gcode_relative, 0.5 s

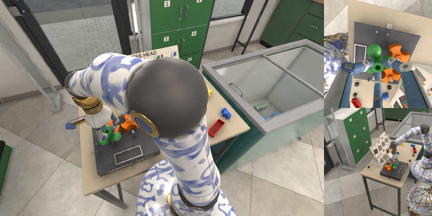R 375 224 165, -1 0 -100, 95 -31 -1, 20, tips 0 -18 145, 16 8 145, -16 9 145. Base. Head -21 51. Camera 11 124 692, 59 -22 -78, -35 -94 0

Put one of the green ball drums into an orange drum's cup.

G91 G1 X0.4 Y0.4 Z-31.4 A0.0 B0.0 C0.0 S5.8
